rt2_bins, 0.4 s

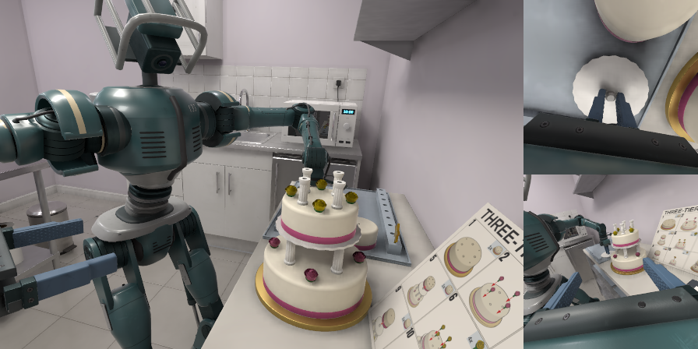R 394 -318 238, 8 99 -9, 100 -8 0, 110. L 379 287 31, 1 0 -100, 37 -93 0, 20. Base. Camera 757 -429 438, -59 75 -30, 77 63 4

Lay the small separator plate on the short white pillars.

0 128 128 128 128 128 128 0 128 128 137 128 128 128 232 128 128 128
